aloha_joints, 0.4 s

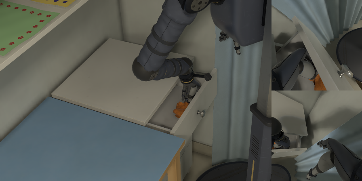R joints -27 8 -40 136 -33 -79 34, 280 -68 930, 0 0 -100, 100 0 0, 96, tips 15 -12 123, 21 106 124, 4 106 125, -13 107 122, -28 104 102. L joints 17 27 -73 80 25 -45 7, 308 101 668, -20 28 -94, -55 76 35, 3, tips 15 -31 125, 21 -48 125, 6 -49 126, -13 -48 122, -28 -50 110. Torso joints 837. Base. Camera -1027 841 1962, 74 -27 -62, -41 -91 -9
[0.292, 0.475, -1.281, 1.403, 0.429, -0.786, 0.127, 0.03, 0.015, -0.031, 0.125, 0.021, -0.048, 0.125, 0.006, -0.049, 0.126, -0.013, -0.048, 0.122, -0.028, -0.050, 0.110, -0.469, 0.146, -0.699, 2.377, -0.569, -1.378, 0.590, 1.00, 0.015, -0.012, 0.123, 0.021, 0.106, 0.124, 0.004, 0.106, 0.125, -0.013, 0.107, 0.122, -0.028, 0.104, 0.102, 0.837, 0.000, 0.000, 0.000]

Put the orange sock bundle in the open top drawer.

[0.293, 0.481, -1.279, 1.416, 0.428, -0.794, 0.130, 0.69, 0.015, -0.003, 0.124, 0.020, -0.086, 0.126, 0.004, -0.088, 0.125, -0.013, -0.086, 0.122, -0.028, -0.087, 0.109, -0.469, 0.146, -0.699, 2.377, -0.568, -1.378, 0.590, 1.00, 0.015, -0.012, 0.123, 0.021, 0.106, 0.124, 0.004, 0.106, 0.125, -0.013, 0.107, 0.122, -0.028, 0.104, 0.102, 0.837, 0.000, 0.000, 0.000]
